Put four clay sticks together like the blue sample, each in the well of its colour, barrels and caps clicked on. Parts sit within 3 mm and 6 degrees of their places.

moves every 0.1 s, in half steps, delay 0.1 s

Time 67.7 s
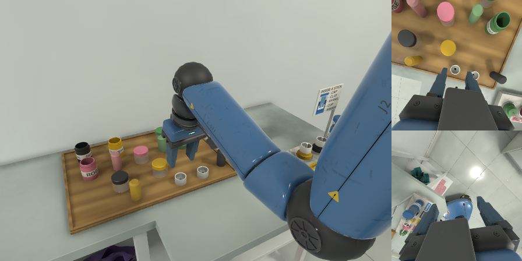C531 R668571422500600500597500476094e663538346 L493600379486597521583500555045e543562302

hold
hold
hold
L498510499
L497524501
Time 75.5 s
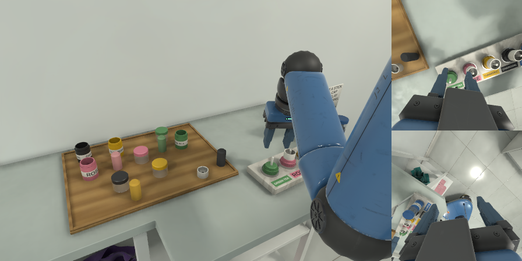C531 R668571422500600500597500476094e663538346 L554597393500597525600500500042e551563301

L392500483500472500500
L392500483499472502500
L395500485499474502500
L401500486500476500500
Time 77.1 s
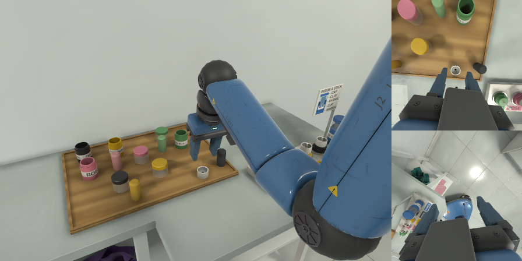C531 R668571422500600500597500476094e663538346 L507602386490597522592500540045e546562302

L500540500
L500546500
L501544498
L501530498
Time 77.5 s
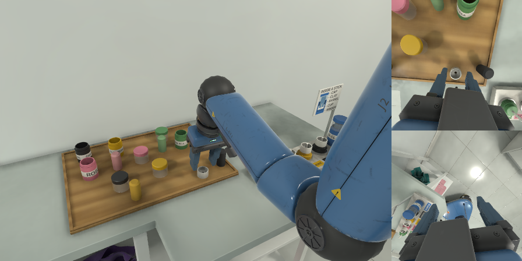C531 R668571422500600500597500476094e663538346 L507611386490597522592500540045e546563301

L500516500
hold
hold
L498500499503500499482
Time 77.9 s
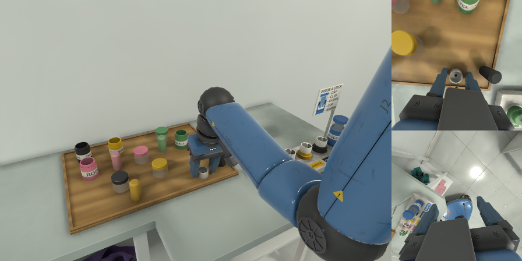C531 R668571422500600500597500476094e663538346 L508615386490597522592500540045e546563300

hold
L500500500500500500500
hold
hold
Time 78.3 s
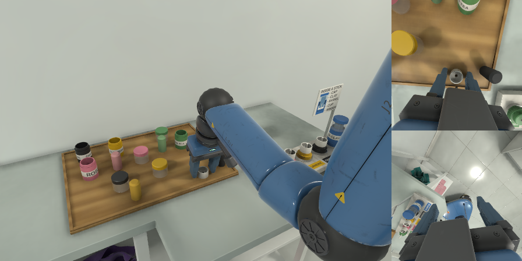C531 R668571422500600500597500476094e663538346 L507615386490597523592500540045e546563300

hold
hold
hold
L500490500500500500496
L501478498
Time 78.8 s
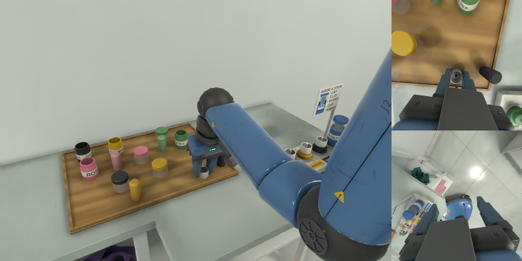C531 R668571422500600500597500476094e663538346 L507615386490597523592500540030e546563300

L504458500
L512444500500502500500
L532440500500508500500
L554444499500512500500
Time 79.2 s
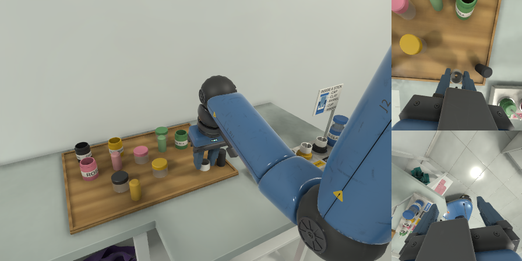C531 R668571422500600500597500476094e663538346 L509607386490597523592500539030e546563300

L576456501500516500500
L590468502498520499500
L598476500498522499500
L601480502501522498500
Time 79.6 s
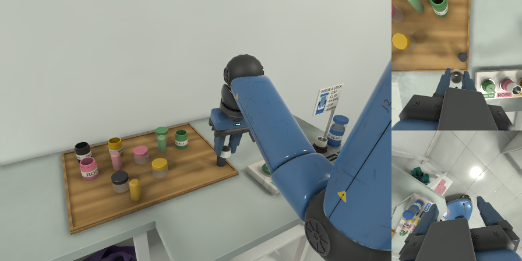C531 R668571422500600500597500476094e663538346 L527596386493597524597501526030e549563298

L598484502501520498500
L592486501498520499500
L577494499498518499500
L558504500501514498500
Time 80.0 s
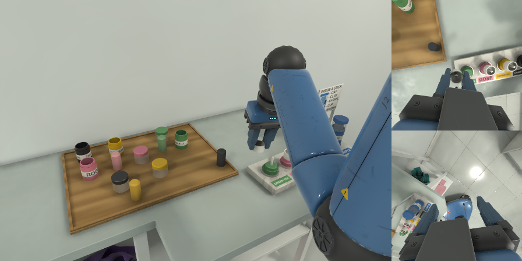C531 R668571422500600500597500476094e663538346 L545593386496597524599501513030e551563297

L534516501
L513524501
L503520499
L500510500500502500500
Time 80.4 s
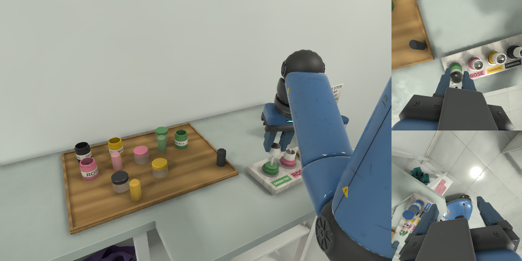C531 R668571422500600500597500476094e663538346 L554596386498597525600500506030e551563296

hold
L500500500
hold
hold
L500504500
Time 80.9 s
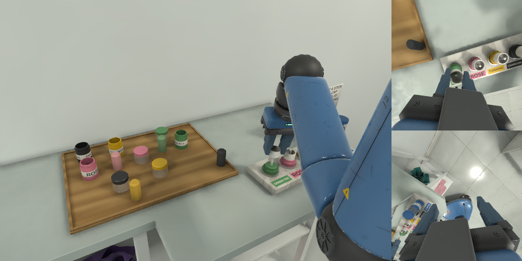C531 R668571422500600500597500476094e663538346 L554597386499597525600500506030e551563295

L500512500
L500516500
L498518499
L498520499
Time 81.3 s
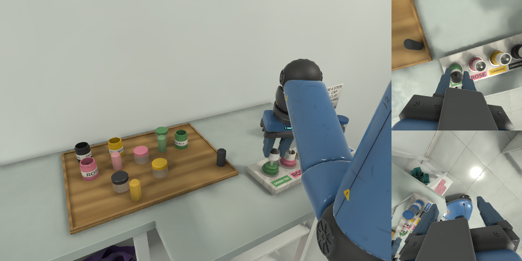C531 R668571422500600500597500476094e663538346 L554600387499597525600500506030e551563295

L501520498
L501518498
L500518500
L500514500
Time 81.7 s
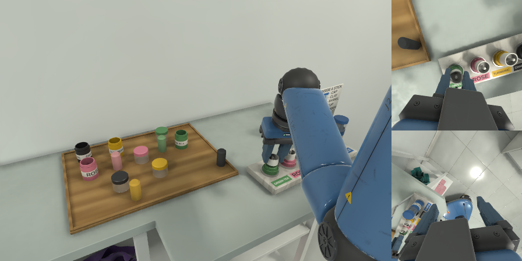C531 R668571422500600500597500476094e663538346 L554604386499597525600500506030e551563294

L500508500
hold
hold
L500502500500500500512
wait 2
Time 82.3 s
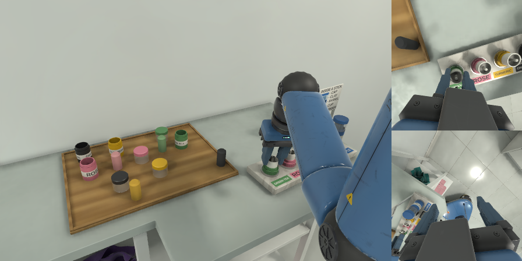C531 R668571422500600500597500476094e663538346 L554605387499597525600500506030e551563293

hold
hold
hold
hold
hold
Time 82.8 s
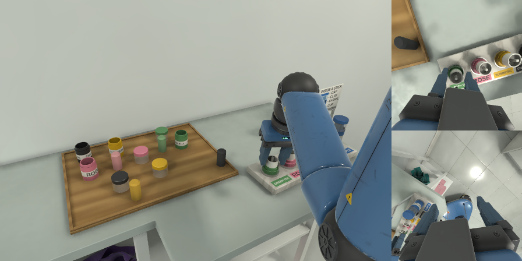C531 R668571422500600500597500476094e663538346 L554606387499597525600500506042e551563293

L499488497
L498476499
L497464501
L492458502500498500500
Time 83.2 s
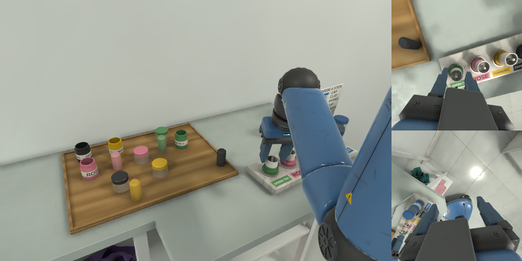C531 R668571422500600500597500476094e663538346 L554602386499597525600500506042e551563293

L477468503500494500500
L460486504503492499500
L438496507504488500500
L416498509504484500513
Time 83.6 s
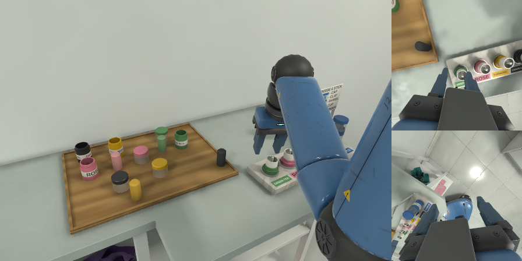C531 R668571422500600500597500476094e663538346 L545597388497596527599499512042e551563295

L401498511504482500500
L392498513505480503500
L390500514505480503500
L390500514505480503500
